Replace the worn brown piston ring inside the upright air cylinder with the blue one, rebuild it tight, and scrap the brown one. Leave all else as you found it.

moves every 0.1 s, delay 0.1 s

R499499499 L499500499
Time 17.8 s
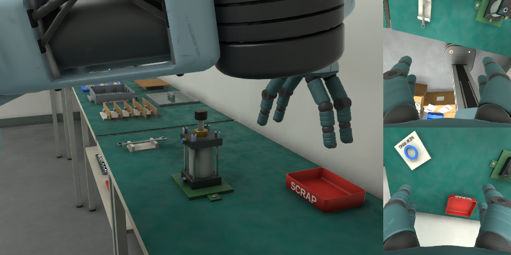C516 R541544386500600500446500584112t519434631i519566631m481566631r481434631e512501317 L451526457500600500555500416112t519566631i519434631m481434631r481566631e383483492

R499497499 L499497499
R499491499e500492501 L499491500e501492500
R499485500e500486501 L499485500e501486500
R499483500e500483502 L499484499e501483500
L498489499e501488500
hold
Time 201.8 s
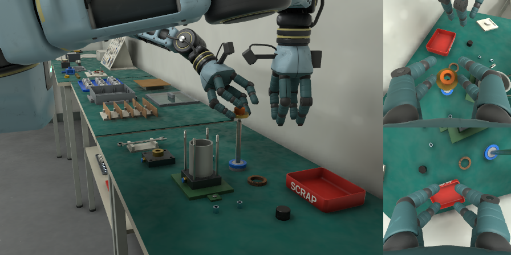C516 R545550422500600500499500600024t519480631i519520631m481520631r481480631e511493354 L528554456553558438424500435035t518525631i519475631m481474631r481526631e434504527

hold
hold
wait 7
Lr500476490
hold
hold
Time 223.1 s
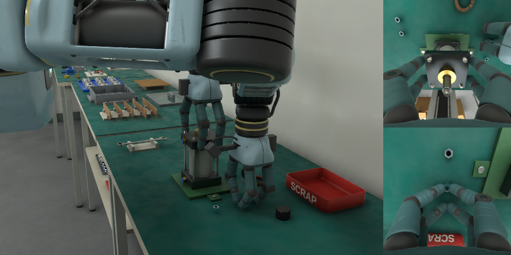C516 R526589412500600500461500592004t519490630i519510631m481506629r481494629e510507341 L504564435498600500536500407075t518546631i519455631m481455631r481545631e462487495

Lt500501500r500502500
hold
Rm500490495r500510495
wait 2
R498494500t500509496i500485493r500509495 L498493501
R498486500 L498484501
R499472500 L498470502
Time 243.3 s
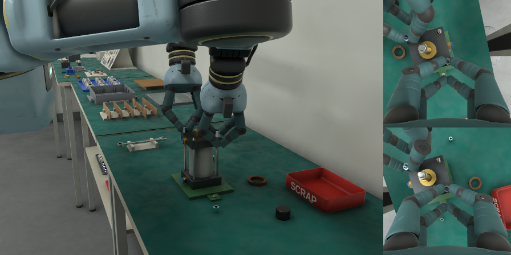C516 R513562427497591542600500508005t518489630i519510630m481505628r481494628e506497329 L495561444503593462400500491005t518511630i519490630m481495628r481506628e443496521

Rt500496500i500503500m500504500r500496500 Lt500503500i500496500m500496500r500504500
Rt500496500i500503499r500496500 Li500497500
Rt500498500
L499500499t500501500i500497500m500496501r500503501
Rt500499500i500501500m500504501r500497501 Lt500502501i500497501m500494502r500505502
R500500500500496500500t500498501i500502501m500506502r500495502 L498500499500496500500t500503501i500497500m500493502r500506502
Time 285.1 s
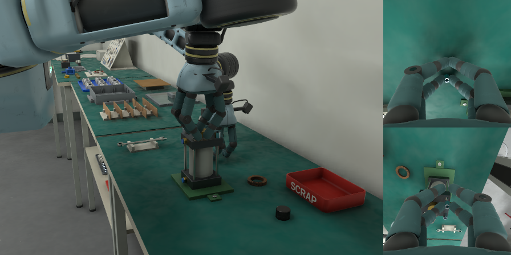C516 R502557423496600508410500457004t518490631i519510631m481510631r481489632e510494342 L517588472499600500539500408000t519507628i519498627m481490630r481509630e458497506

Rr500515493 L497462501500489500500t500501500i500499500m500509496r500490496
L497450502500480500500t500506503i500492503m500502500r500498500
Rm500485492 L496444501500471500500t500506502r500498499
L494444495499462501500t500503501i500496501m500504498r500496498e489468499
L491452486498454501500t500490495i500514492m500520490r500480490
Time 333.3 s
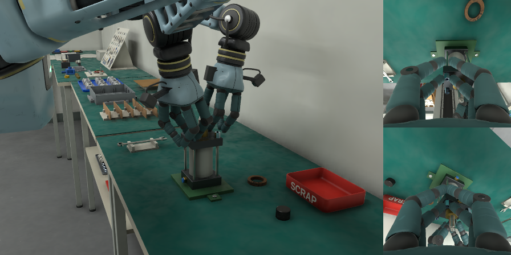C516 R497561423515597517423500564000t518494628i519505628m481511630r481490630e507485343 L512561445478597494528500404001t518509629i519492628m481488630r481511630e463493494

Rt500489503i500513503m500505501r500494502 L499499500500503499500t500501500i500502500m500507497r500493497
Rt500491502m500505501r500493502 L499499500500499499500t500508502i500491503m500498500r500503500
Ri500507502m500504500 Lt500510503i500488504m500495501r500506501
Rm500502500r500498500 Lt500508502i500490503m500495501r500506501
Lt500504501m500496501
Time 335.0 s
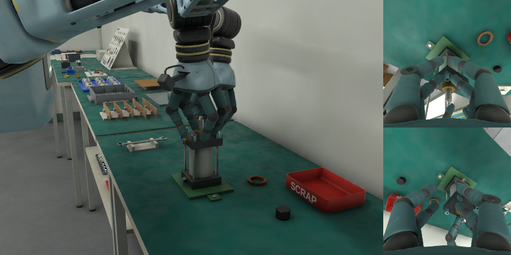C516 R504555417506599508420500560033t518475631i519524631m481524631r481476631e506485338 L510561448492597479591499459008t518512631i519488631m481487631r481513631e456488505

R568503476496515503500e500508493 Lt500492496i500513494m500512495r500487494
R569504476497515502500e501506498 L499500501500499500500t500487494i500520490m500520490r500479490
R565507478497514501500 Li500517491r500480490
R558514481497510501500 L499499500500505500500t500497498i500506497m500511495r500490495
R543527486498503500500 L501499499500517500500t500503501i500497501m500502499r500498499
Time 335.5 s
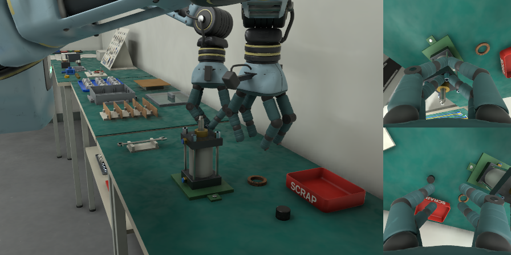C516 R532556407500600502433499575038t518473631i519527631m481527631r481473631e506488335 L509561448495597478598500479000t518506629i519495628m481489630r481510630e454486507

R527540492498495499500 L504499498500530500500t500503501
R513550497499489499500 L506499497500541500500
R504554500500486499500e507521512 L506499496500543500500t500498500i500503499m500507498r500493498
R499547501500486499500 L503499497499531500500t500492496i500512494m500517493r500484493
R497535501500489499500 Lt500489495i500516491m500521490r500480490
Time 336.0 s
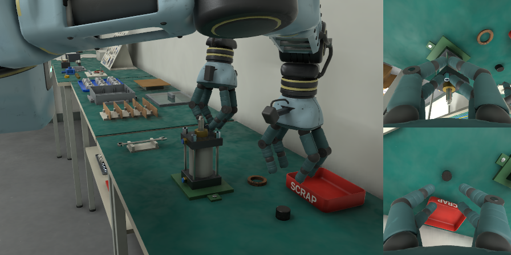C516 R544572404499600500429499571038t518473631i519527631m481527631r481473631e509496338 L511561448487597482582500442000t518509630i519493629m481488631r481511630e458490503

R497519501 L498499499500504500500t500495497i500509495m500515493r500486493
Lt500504500i500496500m500503498r500497498
R498502500500499499500 L497499499t500510502i500488503m500495501r500505501
Lt500510502i500487503m500494501r500506501
L498500500t500507502m500495501r500505501
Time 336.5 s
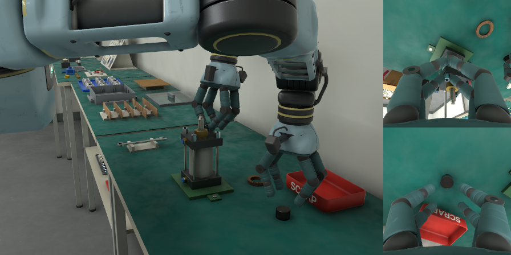C516 R543581404500600500423500563038t518473631i519527631m481527631r481473631e510499340 L511561447484597484573500432002t518511629i519492628m481488630r481512630e459491501

Li500495501
Lm500499500r500501500
Lt500499500
Li500501500
R499500500 L498499500500497499500
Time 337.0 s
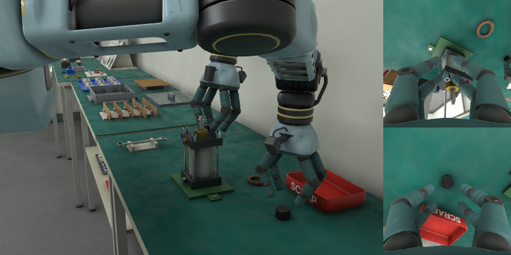C516 R543581404500600500422500563038t518473631i519527631m481527631r481473631e510499340 L511561447484597484574501432018t518517631i519483631m481483631r481517631e459491501

R499503500 L497499501500484499500
R499508500 L495499503500469499500t500495500i500504500m500505500r500495500
R498513500 L492499504500459499500e486487515
R498517501 L491499504499457500500t500495500i500504500m500505500r500495500e485484514
R498516500 L493499502499468500500t500497500i500504500m500501500r500496500e490489509
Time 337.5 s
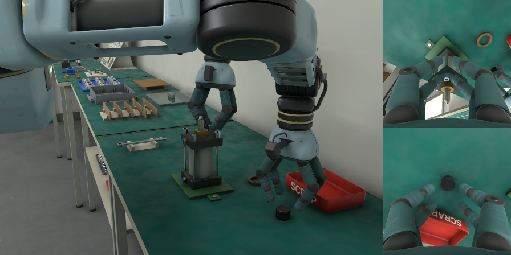C516 R543584404500600500422500563038t518473631i519527631m481527631r481473631e510500341 L510561448492598480592499461010t518512631i519486631m481487631r481513631e456489504

R499512500t500506500i500494500m500494500r500506500 L496499501t500496498i500507498m500508497r500493497
R500507500t500503499i500496499m500496499r500504499 Lt500490495i500515493m500517492r500484492
Rt500512497i500482495m500482495r500518495 L499499500500500500500t500488493i500519489m500523488r500479488
Rt500505500i500495500m500495500r500505500 L499499500t500491495i500514492m500520489r500481490
Ri500500501m500497501r500503501 L499499500500504500500t500498500i500504499m500512495r500490496
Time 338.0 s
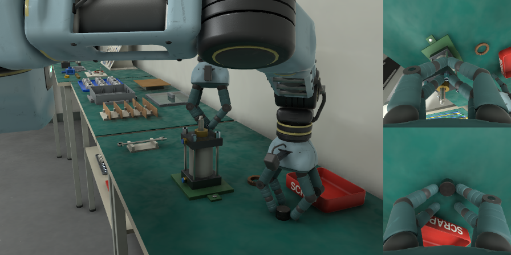C516 R543588404500600500422500563022t518480630i519519630m481517629r481482629e510503342 L509561448496597478598499481000t518506628i519495628m481489631r481510630e453486507

Rt500499500i500499500m500501501r500498501 L502499499500516500500t500504502i500495502m500503499r500498499
Rt500510496i500481493m500484494r500516494 L504499498500530500500
Rt500520491i500467483m500469484r500530484 L506499497500541500500
Rt500525488i500462477m500466478r500534478 L506499496500543500500t500496498i500506497m500512495r500489495
Ri500464478m500477484r500523484 L504499497500531500500t500490495i500515492m500521489r500481490
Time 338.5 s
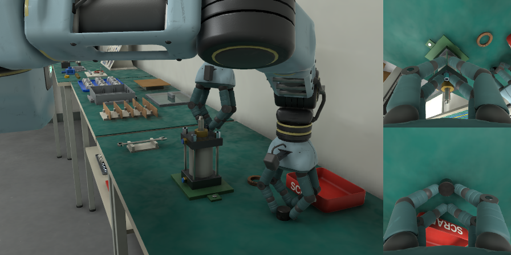C516 R543588404500600500422500563019t518481630i519517630m481505626r481494626e510503342 L510561448489597480586500449002t518509630i519491629m481488631r481511630e456488504

Rt500525489m500477485 Lt500487494i500519490m500525487r500477488
R498499500t500524490i500465480m500478486r500522487 L499499500500504499500t500495497i500510495m500518491r500484492
Rt500523490i500466480m500479486r500521487 Lt500504501i500497501m500505497r500497498
Rt500522490i500466481m500480487r500521488 Lt500511503i500488503m500496500r500506501
Rt500521491i500467482m500481488r500520488 L499499501500499500500t500510503i500487504m500495501r500507502
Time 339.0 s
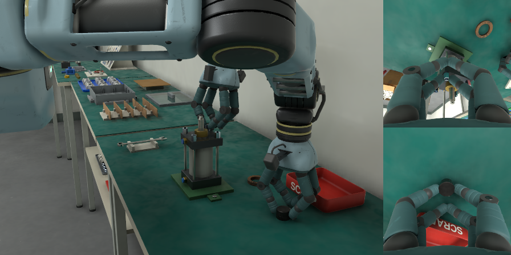C516 R543588404500600500422500563019t518482630i519517630m481505626r481494626e510503342 L511561447486597483575499433000t518509629i519494628m481488631r481511630e459491501

Ri500468483m500482489r500519489 Li500490503m500495501
Rt500520492i500469484r500518490 L499500500m500497500
Rt500519492i500470484m500483490r500517490 Li500499500m500499500r500501500
Rt500519493i500470485
Rt500518493i500471485m500484491r500516491
Lt500499500
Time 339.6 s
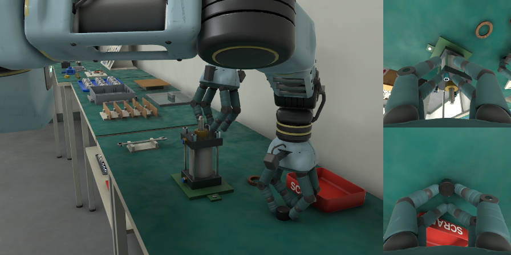C516 R543588404500600500422500563019t518482630i519517630m481505626r481494627e510503342 L511561447485597483575500434018t518517631i519483631m481483631r481517631e459491501

Ri500472486m500485491r500515491 L498499501
Rt500517493m500485492r500515492
hold
hold
L497500501500488500500t500495500i500504500m500505500r500495500
Rt501517494i500473487m500486492r500514492 L496500502500477500500
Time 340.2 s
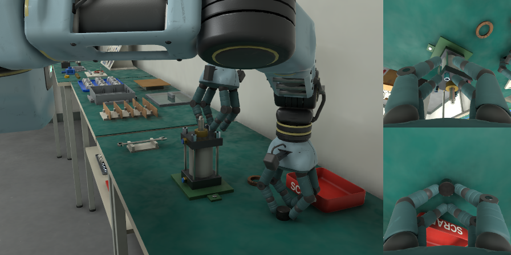C516 R543588404500600500422500563019t518482630i519517630m481505627r481494627e510503342 L511561447485597483575500434017t518516631i519483631m481483631r481516631e459490502

L495500503500478500500t500495500i500504500m500505500r500495500
Ri500474487r500513493 Li500504500m500504500r500496500
Rt500516494m500487493 Lt500496498i500506498m500507497r500494497
Ri500475488 L499500500t500492496i500512495m500513494r500487494
L499500500500501500500t500500501i500501500m500502499r500498499
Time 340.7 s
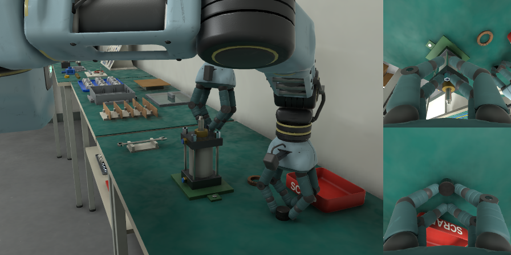C516 R543588404500600500422500563020t519482630i519517630m481505627r481494627e510503342 L510561448490597480588500452005t518510631i519489631m481488631r481512631e457489504

Rt500515494m500488493r500512493 L500499500500504500500t500503502i500498502m500501500
L502499498500516500500m500502500r500498500
L504499496500530500500t500501500e512507484
L505500494500541500500r500497500e514508479
L504500494500543500500m500504499r500497500e515508477
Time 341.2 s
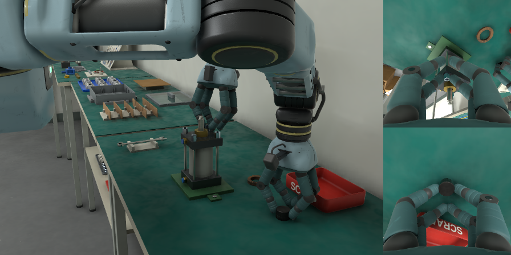C516 R543588404500600500422500563020t519481630i519517630m481505627r481494627e510503342 L511561448486597482579500439004t518510631i519490631m481488632r481512631e458490502

L502500495500531500500m500505499r500496499
Lt500506500i500494500m500499499r500503499
L499500500500504500500m500498498r500504499
Lr500505499
Lm500498499
